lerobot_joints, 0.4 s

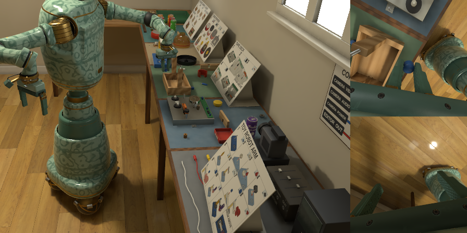R joints 107 132 -90 107 -137 123 -137, 127 -638 248, 1 1 -100, -94 35 0, 110. L joints 84 27 -84 91 114 -110 43, 506 117 173, 1 1 -100, -83 -56 -1, 21. Torso joints 346. Base. Camera 907 -1808 982, -15 86 -50, 98 20 6
{"right_j1.pos": 107.1, "right_j2.pos": 131.6, "right_j3.pos": -90.2, "right_j4.pos": 107.4, "right_j5.pos": -136.8, "right_j6.pos": 123.4, "right_j7.pos": -137.0, "right_grip.pos": 100, "left_j1.pos": 84.1, "left_j2.pos": 27.2, "left_j3.pos": -84.1, "left_j4.pos": 90.5, "left_j5.pos": 113.7, "left_j6.pos": -109.9, "left_j7.pos": 42.5, "left_grip.pos": 19, "t1.pos": 345.7, "forward.pos": 0.0, "left.pos": 0.0, "turn_left.pos": 0.0}

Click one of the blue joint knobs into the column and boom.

{"right_j1.pos": 107.1, "right_j2.pos": 131.6, "right_j3.pos": -90.1, "right_j4.pos": 107.5, "right_j5.pos": -136.8, "right_j6.pos": 123.4, "right_j7.pos": -137.0, "right_grip.pos": 100, "left_j1.pos": 84.7, "left_j2.pos": 46.6, "left_j3.pos": -82.1, "left_j4.pos": 104.0, "left_j5.pos": 118.0, "left_j6.pos": -112.0, "left_j7.pos": 34.4, "left_grip.pos": 11, "t1.pos": 345.6, "forward.pos": 0.0, "left.pos": 0.0, "turn_left.pos": 0.0}
